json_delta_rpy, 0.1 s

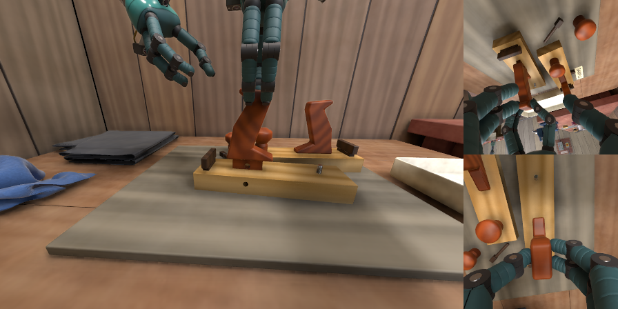R 430 -70 161, -3 2 -100, -97 26 3, 17, tips 0 -17 145, 12 17 146, -12 17 146. L 517 24 201, -22 -60 -76, 82 -55 19, 52, tips 0 36 146, 12 -34 147, -12 -34 146. Base. Head -5 20. Camera 188 -9 156, 94 -9 -34, -10 -100 0

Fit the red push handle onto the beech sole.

{"right": {"position": {"x": -0.9, "y": -1.0, "z": -5.0}, "rotation": {"roll": -0.3, "pitch": 0.2, "yaw": 0.0}, "grip": 0.02}}
